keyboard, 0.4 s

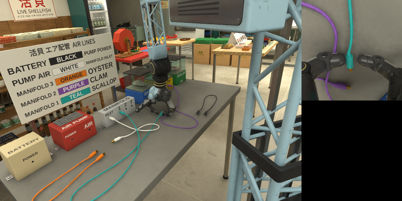R 11 512 953, -4 99 15, -90 -10 42, 19, tips 0 -23 157, 30 125 157, 0 20 160, -30 124 157. Base. Camera 517, -3 41 91, 100 8 0

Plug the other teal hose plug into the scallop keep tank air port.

> a1 f3 w1 x3 middle 0 -5 0
